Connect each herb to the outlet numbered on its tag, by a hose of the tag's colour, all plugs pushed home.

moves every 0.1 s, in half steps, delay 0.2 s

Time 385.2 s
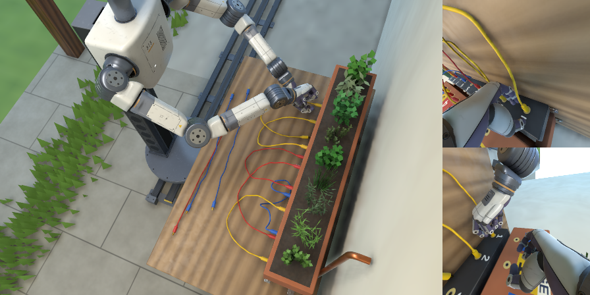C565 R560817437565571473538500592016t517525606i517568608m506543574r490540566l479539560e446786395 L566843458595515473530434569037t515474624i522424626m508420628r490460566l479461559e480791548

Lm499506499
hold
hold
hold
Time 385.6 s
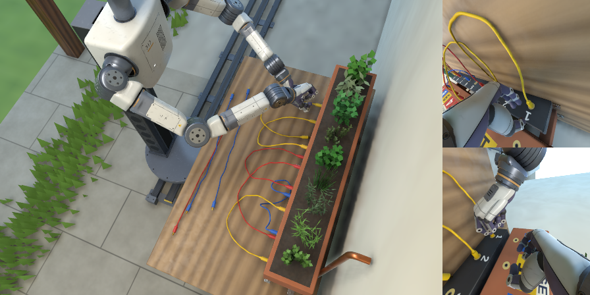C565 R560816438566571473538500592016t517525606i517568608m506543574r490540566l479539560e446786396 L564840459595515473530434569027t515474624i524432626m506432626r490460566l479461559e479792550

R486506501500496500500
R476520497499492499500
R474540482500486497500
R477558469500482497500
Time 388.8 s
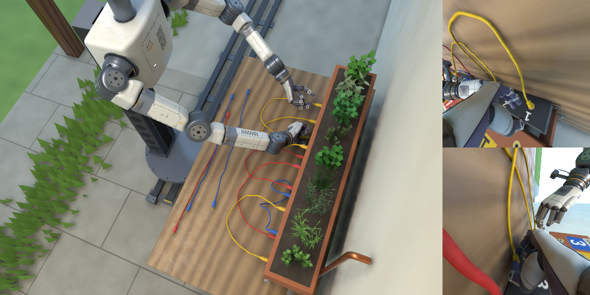C565 R556857420574567492511500599003t518532606i518557608m506543573r490540565l479539559e447788404 L563840459595515473530434569026t515474624i524432626m506432625r490460566l479461559e479792550

Rt501512494i503488493m500500497r500500497l501501497
Rm500500497r500500497
R500502500i501487493m500500497r500500497l500500498
Rm500500497r500500497l500500498
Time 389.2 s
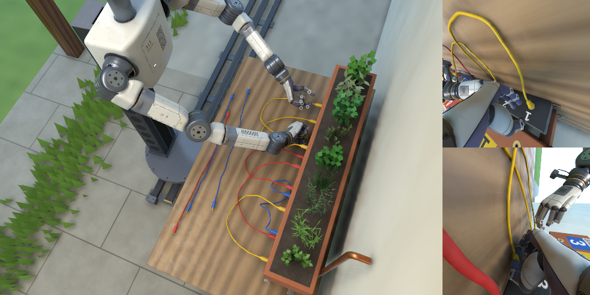C565 R556856420574567492511499599001t517534606i523557608m506543569r490540561l479540556e447788404 L563840459595515473530434569026t515474624i524432626m506432625r490460566l479461559e479792550

hold
Rt504511495m500500497r500501498l500501498
hold
hold
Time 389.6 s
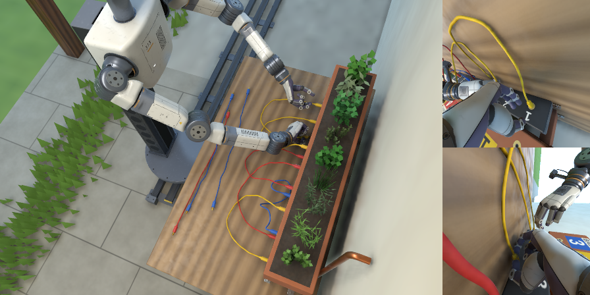C565 R556856420574567492511499599001t516534606i523557609m506543565r490540558l479540553e447788404 L563840459595515473530434569026t515474624i524432626m506432625r490460566l479461559e479792550

R494500500t503511494m500501499r499501499l500501499
R488494505499502501500
R481476510499504501500
R476456518500506500500t503509495i498489493m500501499r500501499l500501499
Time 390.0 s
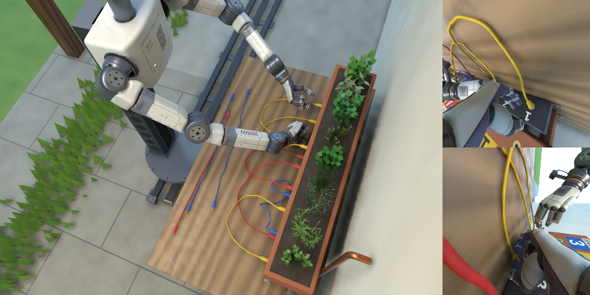C565 R555856420574567492511500599002t517534606i523557609m506544564r490541557l478541552e446789403 L563840459595515473530435569026t515474624i524432626m506432625r490460566l479461559e479792550

R477436522501510499500t503505497i498492495
R482424526501512499500i499493495r500502499
R489416530501516499500t501507496
R493420534500516500500t500508495i501491495e497484470
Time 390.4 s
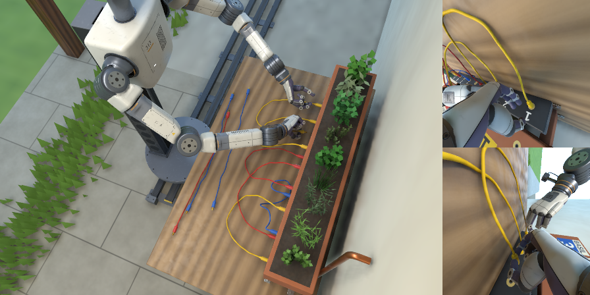C565 R551846423573567487517500599003t520533607i519557609m506545563r490542556l478542551e437795392 L563840459595515473530434569026t515474624i524432626m506432625r490460566l479461559e479792550

R507428544501516501500t500509495
R521438551501518501500
R531452555501518501500
R537462546500516500500
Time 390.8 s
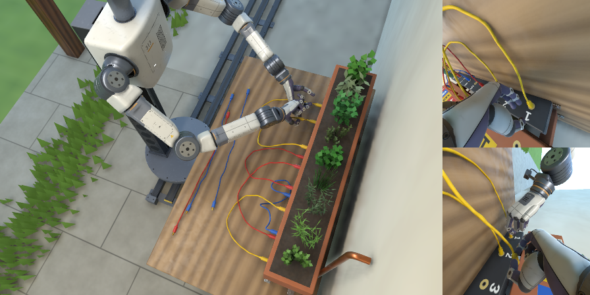C565 R550830431571567479528500596003t520533607i519557608m506545563r490543556l478542551e436792386 L563840459595515473530434569026t515474624i524432626m506432625r490460566l479461559e479791550

R531480525500512500500
R522492509500510500500
R511500499
hold
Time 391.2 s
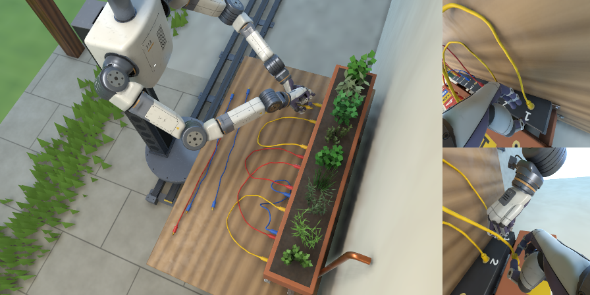C565 R557824438568567471539500592003t520533607i519557608m506545563r490543556l478542551e443790396 L563840459595515473530435569026t515474624i524432626m506432625r490460566l479461559e479791550

R501500499
hold
R501500499
R514504494503496505500t499509495
R526504489505494512500
R530502487505496512500i502490494
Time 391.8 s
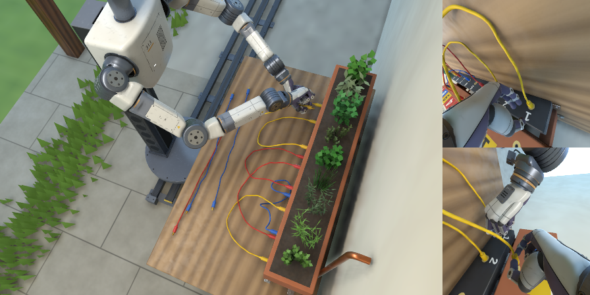C565 R558824438568567471539500592003t520533607i519557608m506545563r490543556l478542551e443790397 L563840459595515473530435569026t515474624i524432626m506432625r490460566l479461559e479791550

R524502492503496508500
R515502495
R508498497t500509495
R504500498
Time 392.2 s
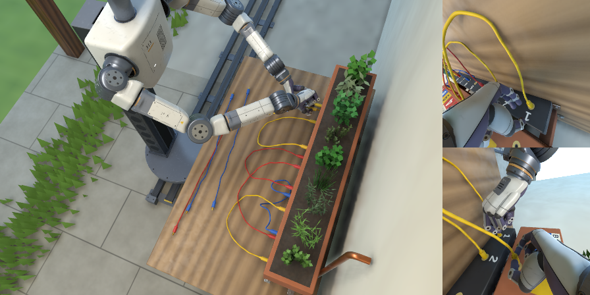C565 R563825436564573475536500593003t519533607i520557609m506545563r490543556l478542551e449784399 L564840459595515473530434569026t515474624i524432626m506432625r490460566l479461559e479791550

R503500497
hold
Rt501511494i500488493
R503502497
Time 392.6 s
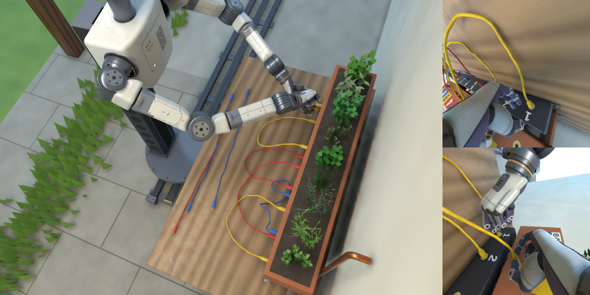C565 R564825436564573476536500593003t518534606i521557608m506545563r490543556l478542551e450783400 L563840459595515473530434569026t515474624i524432626m506432625r490460566l479461559e479791550

hold
hold
R497500500
R492500500
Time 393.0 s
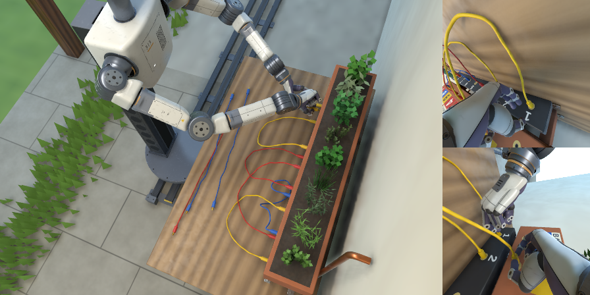C565 R564825436564573476535500594003t519533607i518557608m506545563r490543556l478542551e450783400 L563840459595515473530435569026t515474624i524432626m506432625r490460566l479461559e479791550

R489502503
R492502503
R497502500
R500502497
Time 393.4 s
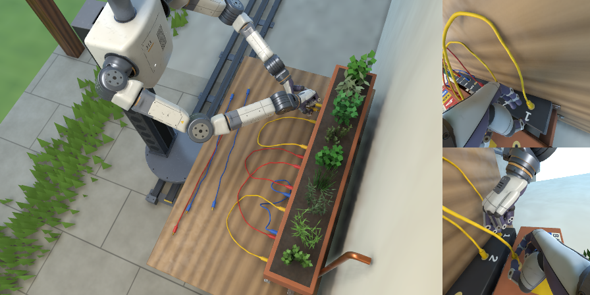C565 R563825436564573476536500593003t519533607i518557609m506545563r490543556l478542551e449784399 L563840459595515473530434569026t515474624i524432626m506432625r490460566l479461559e479791550

R504502496
R505500497
R505498497
R504498498
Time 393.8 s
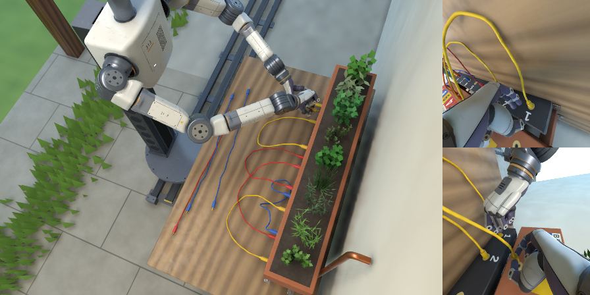C565 R563825436564573476536500593003t519533607i518557609m506545563r490543556l478542551e449784399 L563840459595515473530434569026t515474624i524432626m506432625r490460566l479461559e479791550

R503500500
hold
hold
Rt499511494
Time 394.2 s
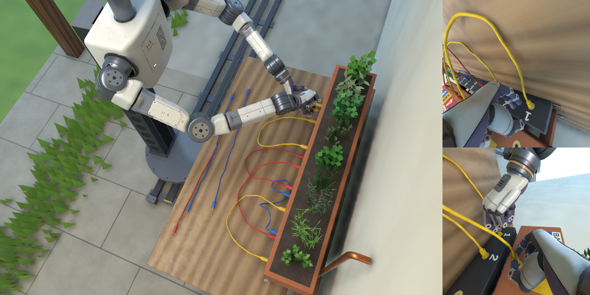C565 R564825435564573476536500593003t519533607i518557609m506545563r490543556l478542551e449783399 L563840459595515473530434569026t515474624i524432626m506432625r490460566l479461559e479791550

hold
hold
hold
hold
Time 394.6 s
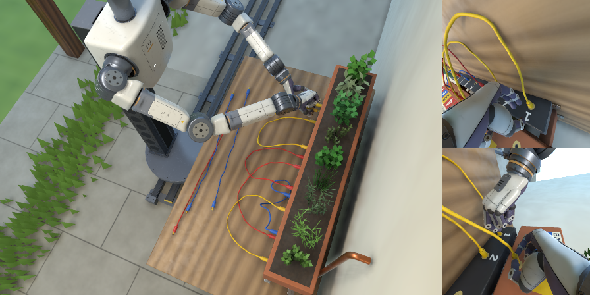C565 R564825435564573476536500593003t518534607i518558609m506545563r490543556l478542551e449783399 L563840459595515473530434569026t515474624i524432626m506432625r490460566l479461559e479791550

R499502499
hold
R500500500
hold
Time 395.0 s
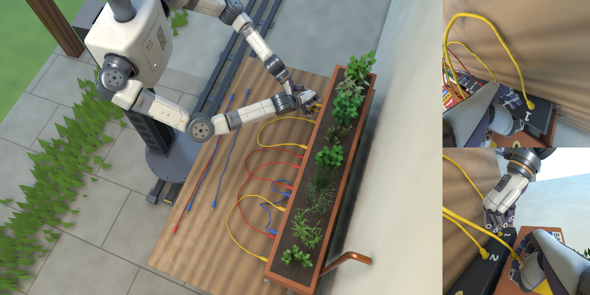C565 R564825435564573476536500593003t517534607i518558609m506545563r490543556l478542551e449783399 L563840459595515473530434569026t515474624i524432626m506432625r490460566l479461559e479791550

hold
R501500499
R503500500
R504500498
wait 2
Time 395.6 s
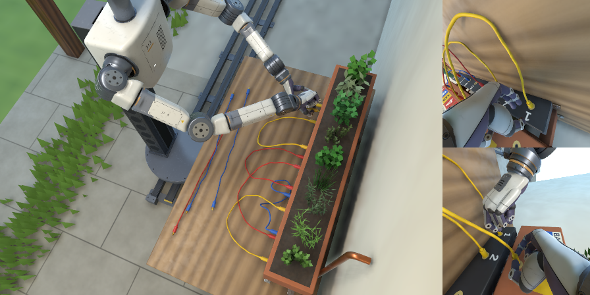C565 R564825435564573476536500593003t517534607i518558609m506545563r490543556l478542551e449783400 L563840459595515473530434569026t515474624i524432626m506432625r490460566l479461559e479791550

hold
hold
R497500500
R492500503
R490502505
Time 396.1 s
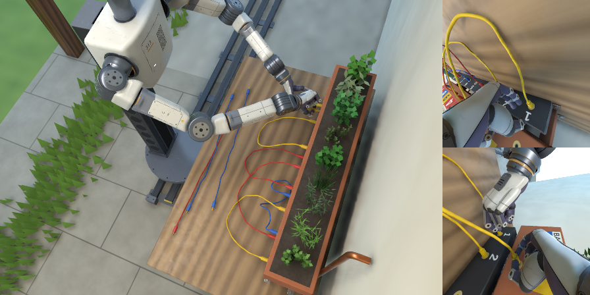C565 R564825435564573476536500593003t517534607i518558609m506545563r490543556l478542551e449783400 L563840459595515473530434569026t515474624i524432626m506432625r490460566l479461559e479791550

R492500503
hold
R501498499
R504500498
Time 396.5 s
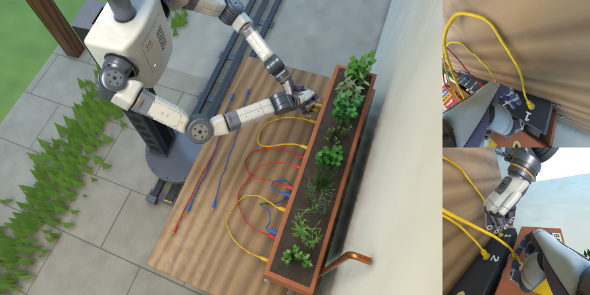C565 R562825436564573476536500593003t517534607i518558609m506545563r490543556l478542551e448784399 L563840459595515473530434569026t515474624i524432626m506432625r490460566l479461559e479791550

R505500497
R504500498
R504498498
Ri503487492
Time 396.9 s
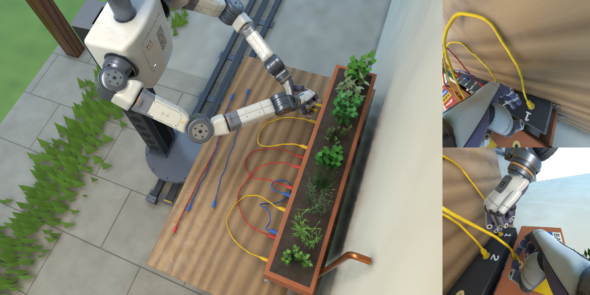C565 R563825435564573475536500593003t517534607i518558609m506545563r490543556l478542551e449784399 L563840459595515473530434569026t515474624i524432626m506432625r490460566l479461559e479791550

hold
hold
R501500499
hold
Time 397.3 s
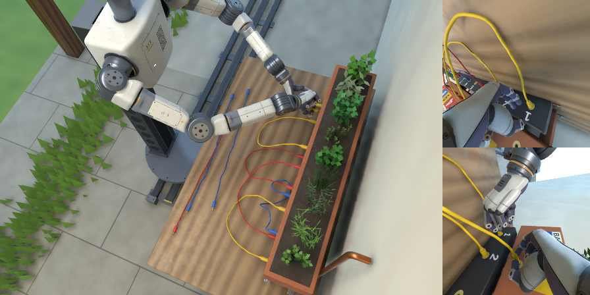C565 R564825435564573476536500593003t517534607i518558609m506545563r490543556l478542551e449783399 L563840459595515473530434569026t515474624i524432626m506432625r490460566l479461559e479791550

R504500498
hold
hold
R503502497
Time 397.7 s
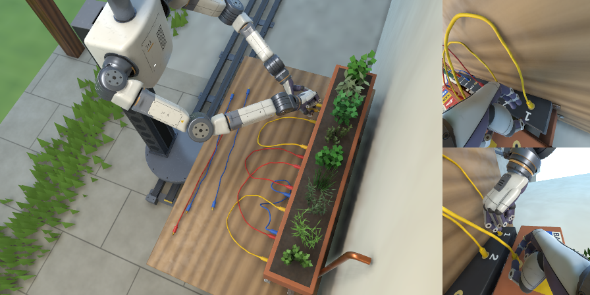C565 R564825435564573476535500593003t517534607i518558609m506545563r490543556l478542551e449783399 L563840459595515473530434569026t515474624i524432626m506432625r490460566l479461559e479791550

hold
hold
hold
hold
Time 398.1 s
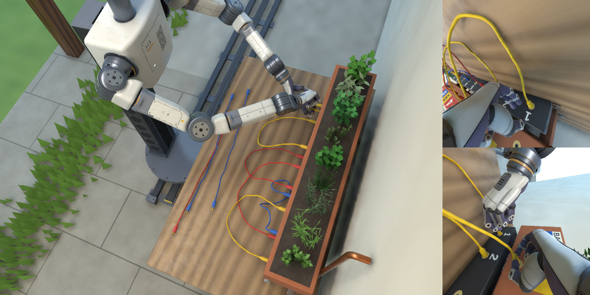C565 R564825435564573476535500593003t517534607i518558609m506545563r490543556l478542551e450783400 L563840459595515473530434569026t515474624i524432626m506432625r490460566l479461559e479791550

hold
R496500499
R490500502
R490502502
R493502505
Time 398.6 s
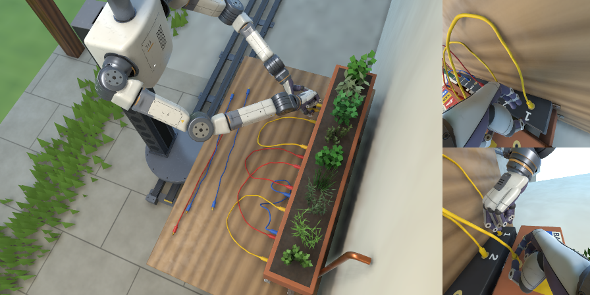C565 R564825435564573476536500593003t517534607i518558609m506545563r490543556l478542551e449783399 L563840459595515473530435569026t515474624i524432626m506432625r490460566l479461559e479791550

R499502501
R503502500
R505502497
R508500497
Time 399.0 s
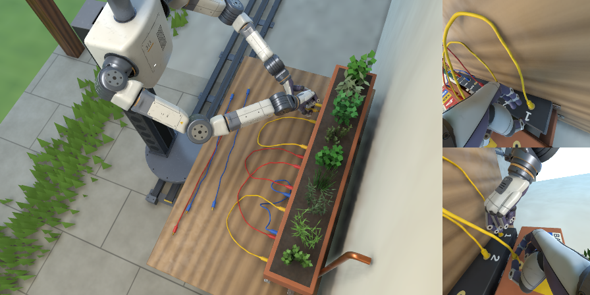C565 R563826435564573476536500593003t517534607i518558609m506545563r490543556l478542551e448784399 L563840459595515473530434569026t515474624i524432626m506432625r490460566l479461559e479791550

R508500497
hold
R505500497
hold
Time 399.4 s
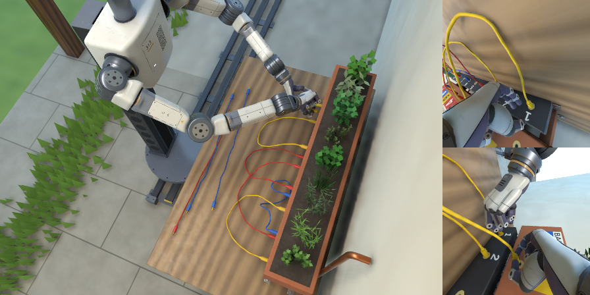C565 R564826435564573476536500593003t517534607i518557609m506545563r490543556l478542551e449783400 L563840459595515473530434569026t515474624i524432626m506432625r490460566l479461559e479791550

hold
hold
hold
hold
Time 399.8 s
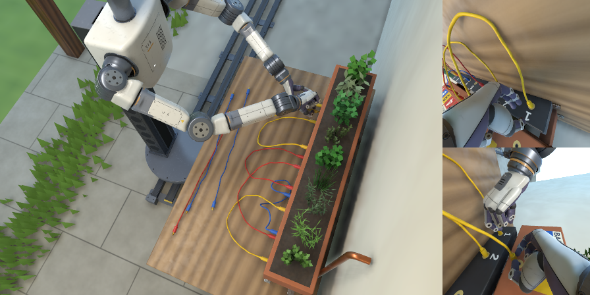C565 R564826435564573476536500593002t518534606i519556608m506545563r490543556l478542551e449783400 L563840459595515473530434569026t515474624i524432626m506432625r490460566l479461559e479791550

R493500502
R485500505
R479502508
R481498510
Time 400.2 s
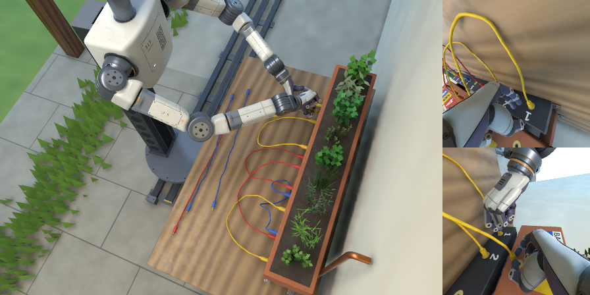C565 R564825435564573476536500593002t517534607i519556608m506545562r490543556l478542551e449783399 L563840459595515473530435569026t515474624i524432626m506432625r490460566l479461559e479791550

R486500506
hold
hold
hold
